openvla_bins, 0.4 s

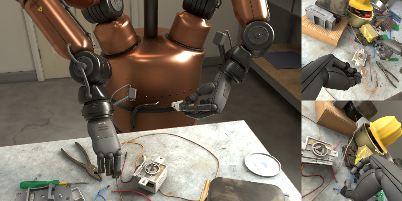R -81 148 653, -2 87 50, 31 48 -82, 8, tips 15 25 90, 15 54 92, 6 37 62, -8 34 56. L 79 14 711, -88 30 37, -14 -91 39, 0, tips 12 -34 105, 20 -43 106, 5 -43 105, -8 -36 48. Camera 519, 0 -86 -51

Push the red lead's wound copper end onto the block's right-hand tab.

126 141 133 130 137 129 24 128 128 128 128 128 128 128 128 128 128 128 128 135 122 124 96 173 125 0 127 129 128 128 128 128 128 128 128 128 128 128
